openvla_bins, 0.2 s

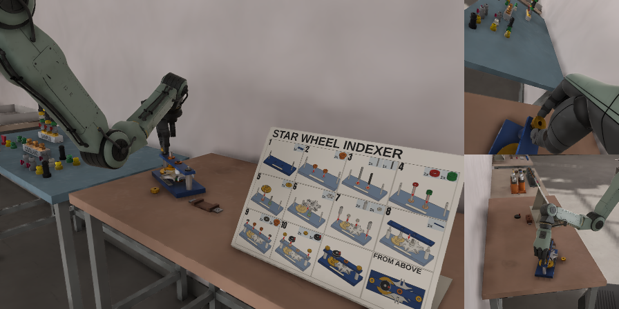R -247 -28 1342, 1 96 27, -36 -25 90, 11, tips 19 36 148, 21 77 150, 9 54 76, -13 52 67. Base. Camera 442, -1 -96 -27

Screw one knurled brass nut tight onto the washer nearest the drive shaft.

128 128 129 129 186 143 0 128 128 128 128 128 128 128 128 128 128 128 128 128 128 128
